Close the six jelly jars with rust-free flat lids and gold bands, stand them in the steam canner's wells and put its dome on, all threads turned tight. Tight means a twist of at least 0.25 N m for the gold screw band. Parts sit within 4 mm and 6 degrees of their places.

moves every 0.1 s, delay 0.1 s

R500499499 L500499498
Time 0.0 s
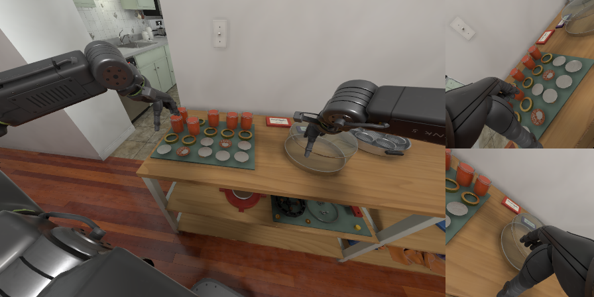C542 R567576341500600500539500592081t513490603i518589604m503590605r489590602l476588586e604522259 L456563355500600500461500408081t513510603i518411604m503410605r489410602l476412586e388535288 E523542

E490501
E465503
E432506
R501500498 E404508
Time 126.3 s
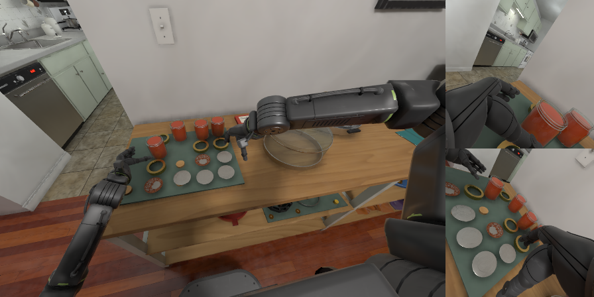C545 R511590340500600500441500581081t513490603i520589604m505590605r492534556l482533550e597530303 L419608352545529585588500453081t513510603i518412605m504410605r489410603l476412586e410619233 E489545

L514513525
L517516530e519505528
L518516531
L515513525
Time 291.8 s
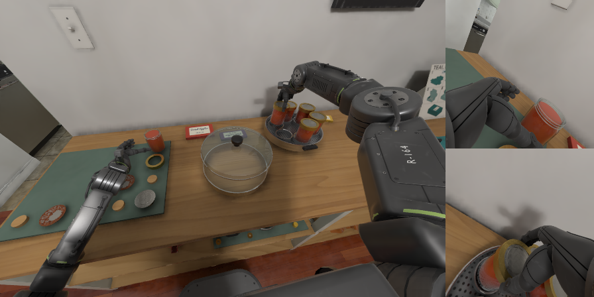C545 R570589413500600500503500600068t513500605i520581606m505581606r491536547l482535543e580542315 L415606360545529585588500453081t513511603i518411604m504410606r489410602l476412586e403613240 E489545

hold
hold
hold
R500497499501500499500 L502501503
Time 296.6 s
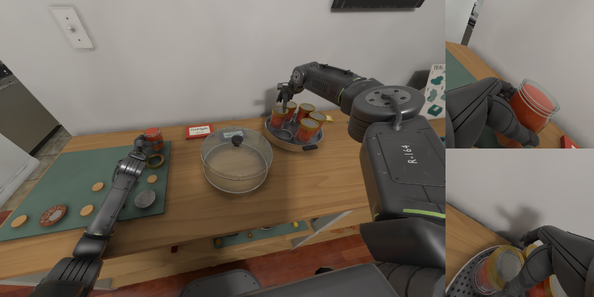C545 R571590414501600501503499600081t513489603i520589604m505589606r492534555l482533550e580542315 L423610376545529585588500453064t512500606i517424606m503423605r489424602l477427591e414615255 E489545

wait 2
Lt504468499r501506500 B500501500
B498507500
B495519500
B491533500
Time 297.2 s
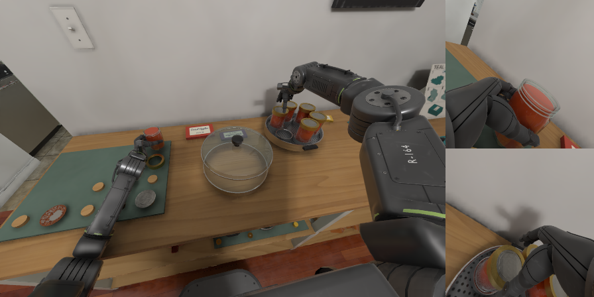C545 R570591413501600501503499600081t513489603i520589604m505589606r492534555l482533550e578541314 L422610375545529584588501453064t513500606i517424606m503423605r489424602l477427591e412615253 E489545

B487544499
B485552499
B484557500
B484558500
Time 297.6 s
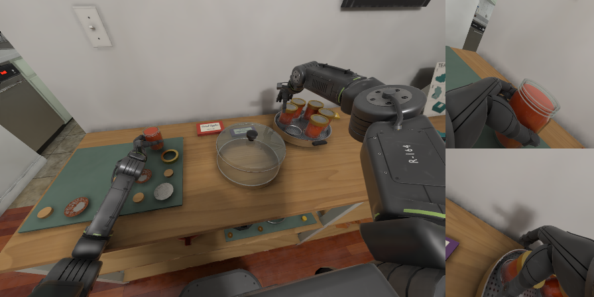C545 R570590414501600501503499600081t513489603i520589604m505589606r492534555l482533550e580541315 L422610376545529585588500453064t513500606i517424606m503423605r489424602l477427591e414615255 E489545

B485555499
R500499498 B487548499
B489539500
B492528500
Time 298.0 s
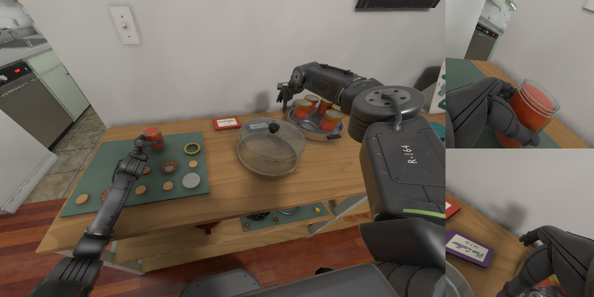C545 R571589414502600501503499600081t513489603i520589604m505589606r492534555l482533550e582542316 L423610376545529585588500453064t513500606i517424606m503423605r489424602l477427591e415615255 E489545

B496515500
hold
hold
hold
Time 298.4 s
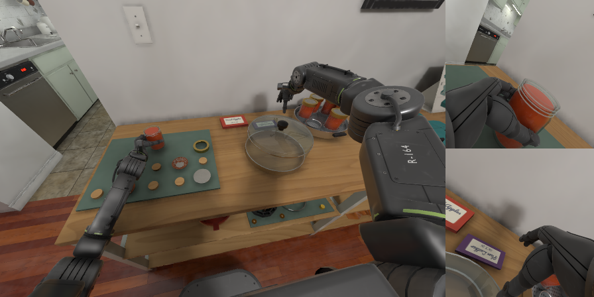C545 R571590414501600501503499600081t513489603i520589604m505589606r492534555l482533550e581542315 L423610376545529584588500453064t513500606i517424606m503423605r489424602l477427591e415615255 E489545

hold
hold
hold
hold
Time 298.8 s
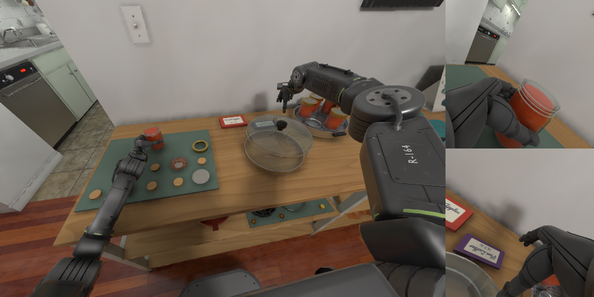C545 R571590414501600501503499600081t513489603i520589604m505589606r492534555l482533550e581541315 L423610376545529585588500453064t513500606i517424606m503423605r489424602l477427591e414615255 E489545

R499499497 L501498498
R495497493500499500500 L504495495500501500500
R488494488500497500500 L509491490500502500500
R477492478500494500500 L519486481500504500500
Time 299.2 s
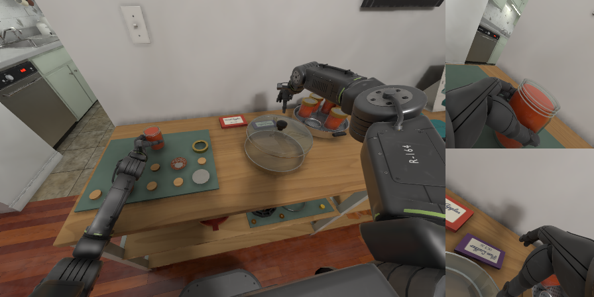C545 R570590413501600501502499600081t513489603i520589604m505589606r492534555l482533550e582540314 L423610375545529584588500453064t513500606i517424606m503423605r489424602l477427591e414615254 E489545

R465492468500490500500 L529483472500506500500
R453494458500486500500 L540483462500509500500
R445496450500482501500e520483484 L548486455500512500500e493506476
R439500446499479501500 L554490451500514500500e493505474
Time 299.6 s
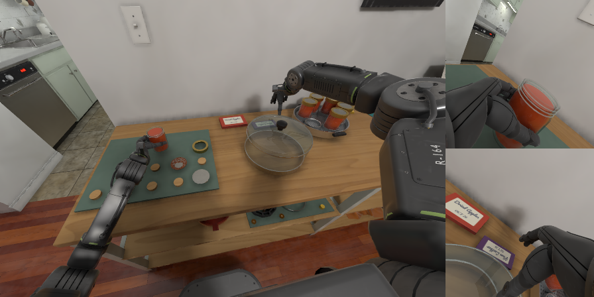C545 R557588402502600502490498599081t513489603i520589604m505589606r492534555l482533550e590534308 L434605365551530581584500446064t513500606i517424606m503423605r489424602l477427591e413617247 E489545

R437503445499478501500 L556493450500515500500e494505474
R437506445499476501500 L557496449500516500500e497505474
R437507445499475501500 L557499449500517499500e498505475
R437509445498474500500 L557501449500517499500e500505476
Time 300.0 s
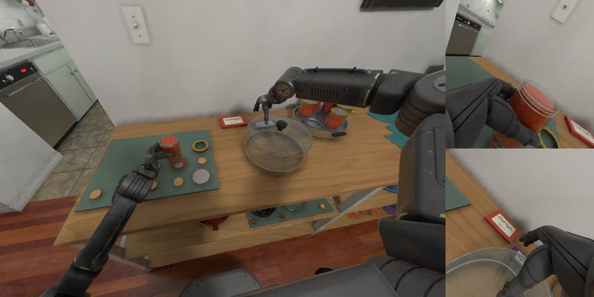C545 R536589384501600502464498593081t513489603i520589604m505589606r492534555l482533550e593531306 L454603348564530571574500433064t513500606i517424606m503423605r489424602l477427591e412619238 E489545

R437510445498474500500 L557503449500517500500e502505477
R437512445499474501500 L556505449500517500500e505506478
R438514446499475501500 L556507449500516500500e508507478
R438517446499475501500 L555511450500515499500e511508477
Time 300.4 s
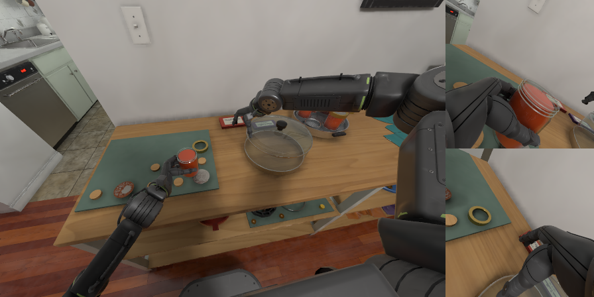C545 R515593366501600502438499578081t513489603i520589604m505589606r492534555l482533550e589530308 L474604331576530557560500420064t513500606i517424606m503423605r489424602l477427591e414622230 E489545

R438519447499476500500 L553515452500514499500e514508476
R440524447499477500500 L546520458500512499500e514506476
R442528450499479501500 L537522466500510500500e512505477
R449531456499482501500 L525522477e509503482
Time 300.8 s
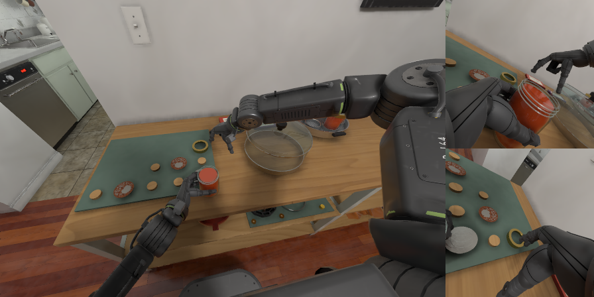C545 R494600348501600501419500558081t513489603i520589604m505589606r492534555l482533550e578531314 L491610316584529545547500412064t513500606i517424606m503423605r489424602l477427591e419624221 E489545

R457532463499485501500 L515519486500504500500
R470527473499489501500 L507513493
R481521483500492501500 L503508497
R491512491
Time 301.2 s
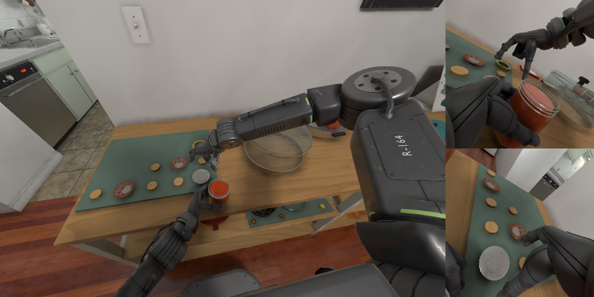C545 R480610336500600500410500544081t513489603i520589604m505589606r492534555l482533550e569536318 L497616311586529541543500410064t513500606i517424606m503423605r489424602l477427591e421625218 E489545

hold
hold
R500500499
hold
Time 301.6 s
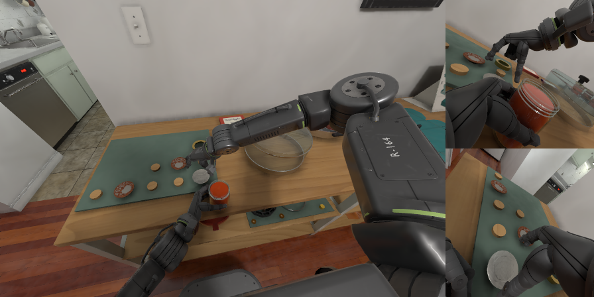C545 R479612335500600500409500541081t513489603i520589604m505589606r492534555l482533550e568537319 L497617311586529541543500410064t513500606i518424606m504423605r490424602l477427591e421625218 E489545

hold
hold
hold
R501500500
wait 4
Ri499500500m500494500
Ri496500500m499474496
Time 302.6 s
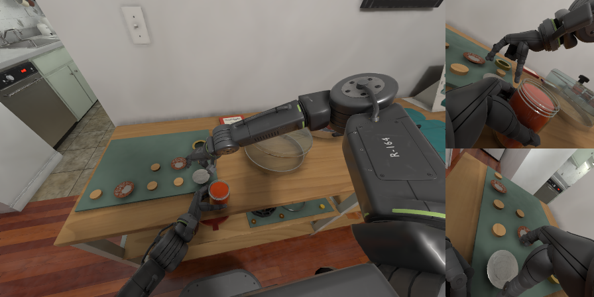C545 R479613335500600500409500541081t513489603i520589604m505589606r492534555l482533550e568537319 L497617311586529541543500410064t513500606i518424606m504423605r490424602l477427591e421625218 E489545

Ri494500500m499454479
Ri494500500m500455465
Rm502473462
hold
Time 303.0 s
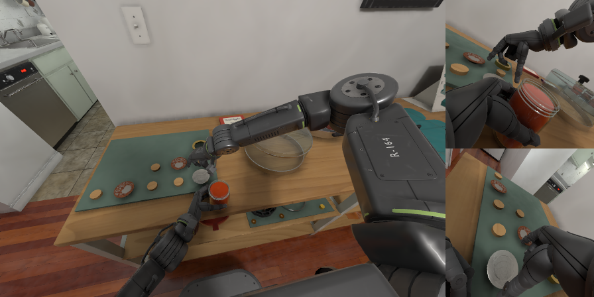C545 R479613335500600500409500541062t513489603i514589604m505538574r492534555l482533550e568537319 L497617311586529541543500410064t513500606i518424606m504423605r490424602l477427591e421625218 E489545

hold
Rm500499497
R500500499t500503501i500498501
R500505500t500505502i500495502m500500499
R500511500t500516503i500484503m500500497r500500498l500500499
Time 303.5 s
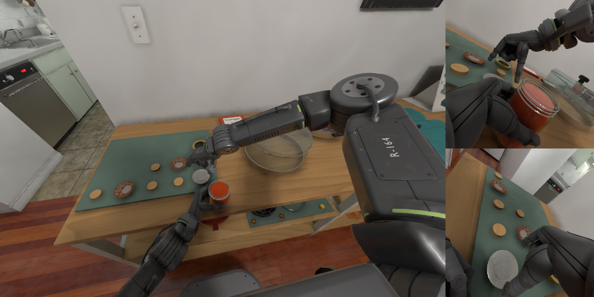C545 R479613335500600500409500541057t513491604i513586605m505536563r492534555l482533550e568538319 L497617311586529541543500410064t513500606i518424606m504423605r490424602l477427591e421625218 E489545

R501519500t500502501i500498501m500500499r500499500l501500500
R501523499t500498499i500505498r500500501
R501522499m500500501r500500501l500500501
R500516499t500497499m500500501
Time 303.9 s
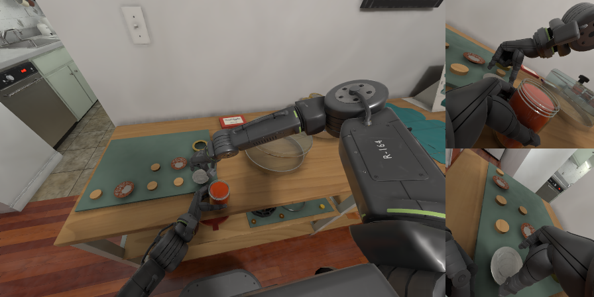C545 R479619336500600500409500541052t513494605i513581606m505536562r492534555l483533550e567543320 L497617311586529541543500410064t513500606i518424606m504423605r490424602l477427591e421625218 E489545

R500508499500500500500
R500503499
hold
hold
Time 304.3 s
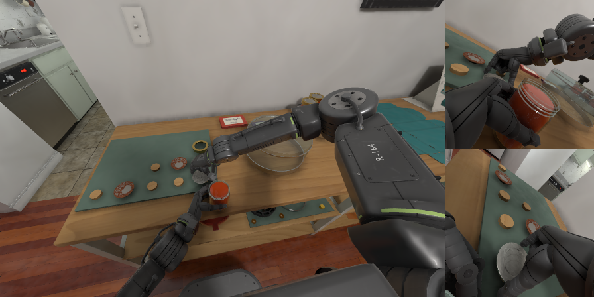C545 R479623336500600500409500541054t513493604i513582606m505536562r492534555l482533550e567545320 L497617311586529541543500410064t513500606i518424606m504423605r490424602l477427591e421625218 E489545

hold
Rt500507500i500498499
Ri500498499
Ri500499499
Rt500505500i500502498
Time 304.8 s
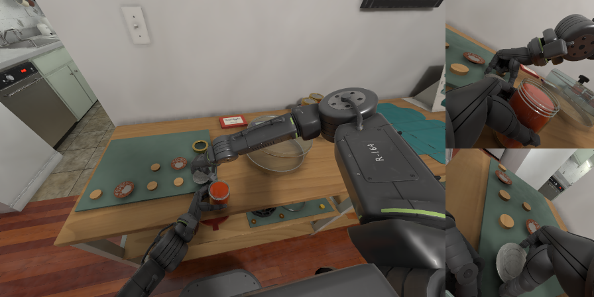C545 R479623336500600500409500541046t513499604i513578607m505536562r492534555l482533550e567545320 L497617311586529541543500410064t513500606i518424606m504423605r490424602l477427591e421625218 E489545

Ri500504499
Rt500508501i500499500m500500498r500500498l501500498
Rt500508501i500497501m500500497 Lt502469499i499520498m501510499r499506500
Ri500494501r500500497
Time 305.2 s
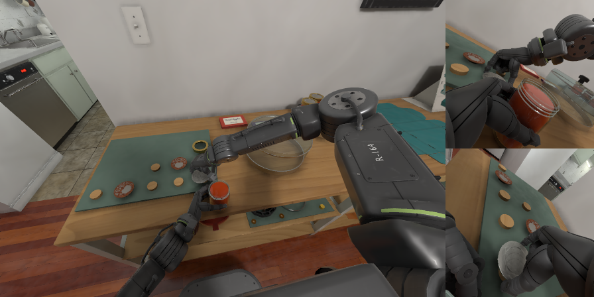C545 R479622336500600500409500541042t513504605i513581606m505537560r492534554l482533549e567545320 L497617311586529541543500410064t513500606i517424605m504423605r489424602l477427591e421625218 E489545

Rt500505500m500500497l500500498
Rm500500497r500500498l500500498
Rr500500498
Rm500500498l500501498
R500499499
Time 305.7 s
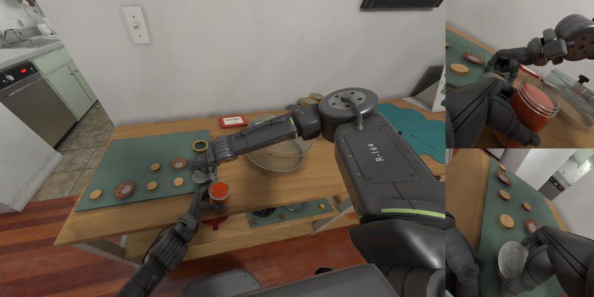C545 R479622336500600500409500541042t513504605i513580606m505537557r492534551l482533546e567545320 L497617311586529541543500410064t513500606i517424605m504424605r489424602l477427591e421625218 E489545

R500496499
R500491499r500501499
R501482499
R501473498
R503461496e506471493
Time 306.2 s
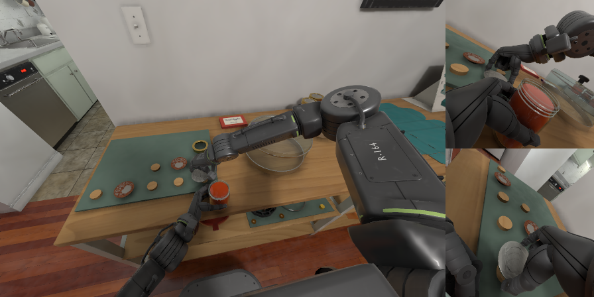C545 R479619336500600500409500541042t513504605i513580606m505537556r492535550l482534545e568541319 L497617311586529541543500410064t513500606i517424605m504424605r489424602l477427591e421625218 E489545

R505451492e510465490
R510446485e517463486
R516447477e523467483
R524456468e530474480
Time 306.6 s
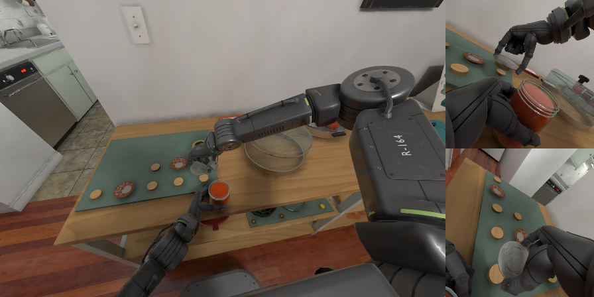C545 R481603333500600501409499541042t513504605i513580606m505537556r492535550l482534545e573530315 L497617311586529541543500410064t513500606i517424605m504424605r489424602l477427591e421625218 E489545

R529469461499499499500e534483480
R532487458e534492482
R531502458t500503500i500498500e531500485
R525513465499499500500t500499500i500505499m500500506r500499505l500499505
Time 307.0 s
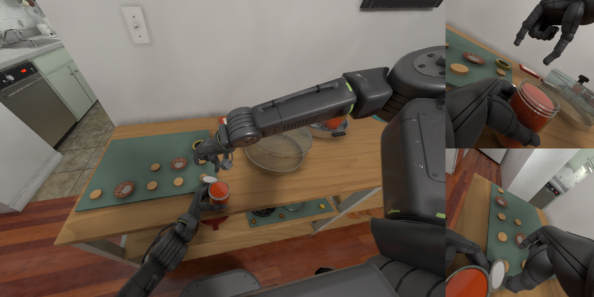C545 R491593320500600501409500541035t513508605i513576607m505537556r492535550l482534545e585525309 L497617311586529541543500410064t513500606i517424605m504424605r489424602l477427591e421625218 E489545

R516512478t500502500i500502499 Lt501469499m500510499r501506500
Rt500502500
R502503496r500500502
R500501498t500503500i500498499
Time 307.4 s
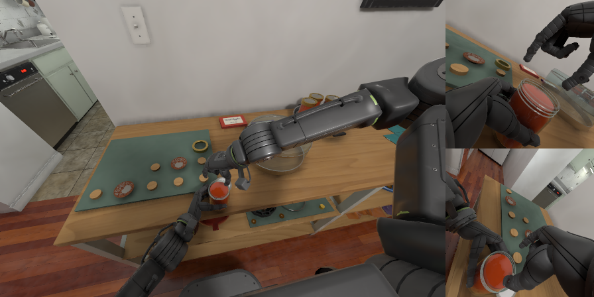C545 R496596313499600500408500540034t513510605i513577606m505536562r492534555l482533550e589527308 L497617311586529541543500410064t513500606i517424605m504424605r489424602l477427591e421625218 E489545

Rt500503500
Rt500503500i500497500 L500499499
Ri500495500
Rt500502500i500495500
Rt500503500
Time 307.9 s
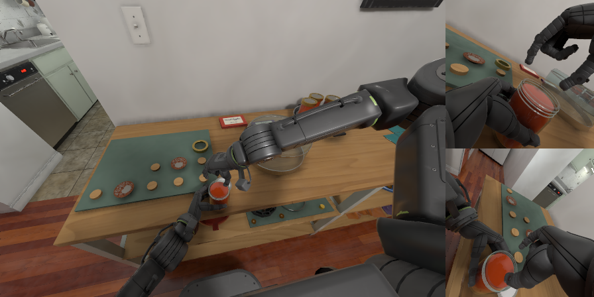C545 R496597313500600500408500540028t513514605i513573606m505537562r492534555l482533550e589528308 L497617311586529541543500410064t512500606i517424605m504424605r489424602l477427591e421625218 E489545

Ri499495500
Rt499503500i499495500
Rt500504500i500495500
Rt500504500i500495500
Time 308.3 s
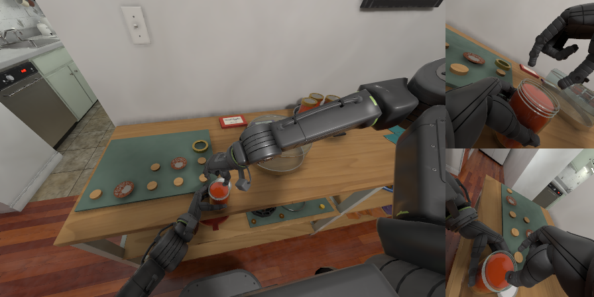C545 R496597313500600500408500540023t513516605i512567605m505537562r492534555l482533550e589528308 L497617311586529541543500410064t512500606i517424605m504424605r489424602l477427591e421625218 E489545

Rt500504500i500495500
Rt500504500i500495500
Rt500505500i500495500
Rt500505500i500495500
